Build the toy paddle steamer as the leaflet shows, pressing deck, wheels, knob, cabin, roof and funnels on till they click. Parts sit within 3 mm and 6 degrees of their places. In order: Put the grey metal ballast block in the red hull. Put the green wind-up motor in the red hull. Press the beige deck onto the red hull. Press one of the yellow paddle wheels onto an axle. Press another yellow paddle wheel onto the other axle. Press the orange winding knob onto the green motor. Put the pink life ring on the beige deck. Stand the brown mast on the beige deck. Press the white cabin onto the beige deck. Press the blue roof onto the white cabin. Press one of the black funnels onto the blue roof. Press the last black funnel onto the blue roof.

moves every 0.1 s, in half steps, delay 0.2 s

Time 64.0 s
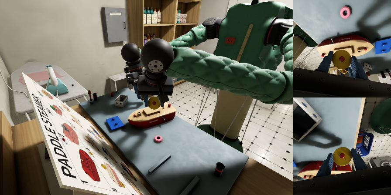C528 R498583408529593476564499577048e509569540 L510569365499591542400500498048e637546351

R520500472483526484500 L540512478524472504500
R517502472481528485500 L539518479525472506500
R515504472480528487500e536560491 L534526483523470506500
R514506473481526489500e538562490 L526534489521472507500
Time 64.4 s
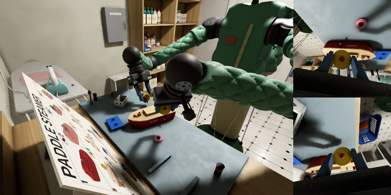C528 R502583402534585459578499562048e513578541 L519572360487582556403500477048e651555347

R512518479485520492500 L510546506519476506500
R507522483488514495500 L494554521514480506500
R505518491494508496500 L488550526509488505500
L491538522
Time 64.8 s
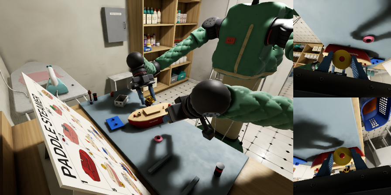C528 R504586396531576443588500548048e519588542 L523581359471572563409501458048e662567347

L495518513
hold
hold
hold
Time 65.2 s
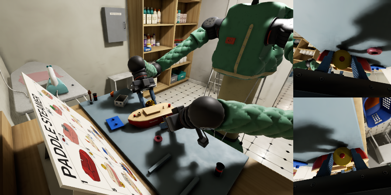C528 R505588395531575441589499546048e520589542 L521588362468569564411501455048e663571349

hold
R500498504 L499496503
R498498505 L498496505
hold
R500496504
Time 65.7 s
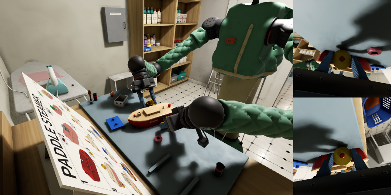C528 R505588395531575441589499546048e520589543 L521588362468569564411501455048e662570349

hold
hold
hold
R503496501501502502500 L498496505
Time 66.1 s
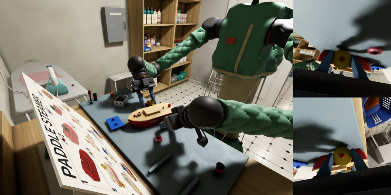C528 R504588396531575441589499546048e520589543 L521588363468570564411501455048e662570349

R504494498 L497496508
R505494496 L496496511
R506496495 L495496513
R505496493 L495498513
